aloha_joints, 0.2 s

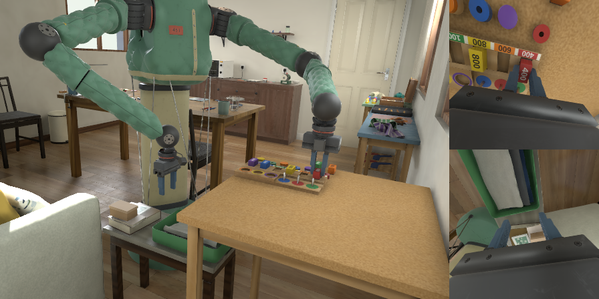R joints 72 45 -122 109 -123 54 45, 567 -224 641, 0 0 -100, 56 -83 0, 60. L joints 69 23 -83 61 73 -79 -16, 964 146 803, 0 1 -100, 82 57 0, 21. Torso joints 758. Base. Camera 1693 -609 1151, -84 47 -28, 47 88 5
[1.202, 0.405, -1.457, 1.068, 1.277, -1.372, -0.286, 0.19, 1.257, 0.785, -2.138, 1.902, -2.147, 0.941, 0.779, 0.54, 0.758, 0.000, 0.000, 0.000]

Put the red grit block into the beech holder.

[1.197, 0.403, -1.457, 1.064, 1.274, -1.367, -0.288, 0.15, 1.257, 0.785, -2.138, 1.902, -2.147, 0.941, 0.779, 0.54, 0.758, 0.000, 0.000, 0.000]
